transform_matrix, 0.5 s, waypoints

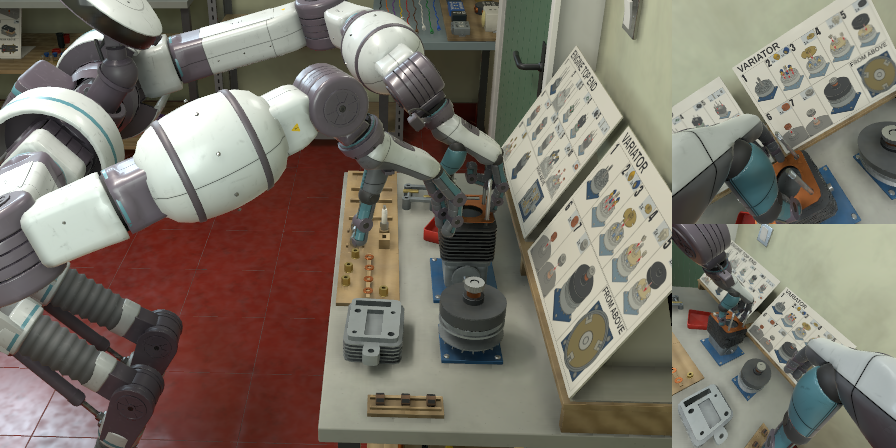R 719 -445 286, 0 0 -100, 94 34 0, 111, tips 21 -8 153, 30 124 155, 6 124 155. L 854 -145 169, -1 -4 -100, -100 -1 1, 41, tips 21 -14 153, 22 -96 155, 9 -55 79. Base. Camera 686 -1513 896, -5 87 -49, 100 5 -1
right matrix: -0.341 0.940 -0.001 0.719 0.940 0.341 0.000 -0.445 0.000 0.000 -1.000 0.286; gripper: 0.111; thumb: 0.021 -0.008 0.153; index: 0.030 0.124 0.155; middle: 0.006 0.124 0.155
left matrix: 0.012 -1.000 -0.008 0.854 -0.999 -0.012 -0.042 -0.145 0.042 0.009 -0.999 0.169; gripper: 0.041; thumb: 0.021 -0.014 0.153; index: 0.022 -0.096 0.155; middle: 0.009 -0.055 0.079
base: 0.000 0.000 0.000

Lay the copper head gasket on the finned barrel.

right matrix: -0.340 0.941 0.002 0.719 0.941 0.340 0.001 -0.445 0.000 0.002 -1.000 0.286; thumb: 0.021 -0.007 0.154
left matrix: 0.013 -1.000 -0.008 0.854 -0.999 -0.013 -0.043 -0.146 0.043 0.009 -0.999 0.166; gripper: 0.026; thumb: 0.022 -0.026 0.152; index: 0.023 -0.084 0.154
